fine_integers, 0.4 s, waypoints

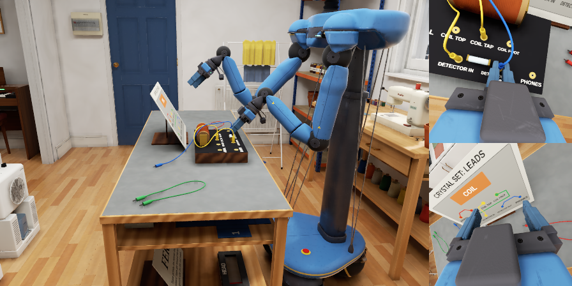R 644 -215 270, 72 0 -70, -27 -93 -27, 94. L 464 27 82, 68 2 -73, 3 -100 0, 11. Base. Camera 701 1490 493, -10 -95 -31, -100 10 1
64397,-21519,27023,-27144,5360,-11432,9400,46429,2653,8178,-29107,-403,-11438,1066,0,0,0

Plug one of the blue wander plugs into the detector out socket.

64420,-21522,26989,-27146,5363,-11417,9400,46452,2642,7626,-29134,-395,-11342,38,-1,2,1
